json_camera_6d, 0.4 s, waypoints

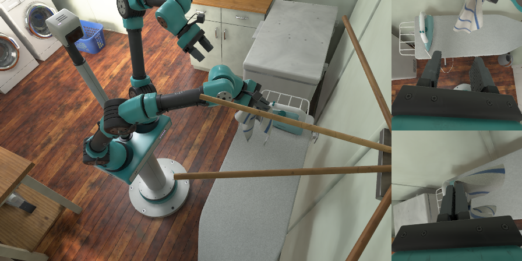R 245 -95 872, 85 39 35, -39 92 -6, 2. L 35 -304 940, 71 66 24, -57 75 -34, 50. Camera 2017, -11 -56 -82
{"right": {"position": [0.245, -0.095, 0.872], "rotation": [0.346, 0.083, -0.935, -0.394, 0.917, -0.064], "gripper": 0.002}, "left": {"position": [0.035, -0.304, 0.940], "rotation": [0.403, -0.107, -0.909, -0.572, 0.745, -0.342], "gripper": 0.050}}

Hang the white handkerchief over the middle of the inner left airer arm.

{"right": {"position": [0.211, -0.149, 0.793], "rotation": [0.267, 0.108, -0.958, -0.333, 0.943, 0.014], "gripper": 0.000}, "left": {"position": [0.035, -0.304, 0.940], "rotation": [0.390, -0.113, -0.914, -0.576, 0.744, -0.338], "gripper": 0.050}}
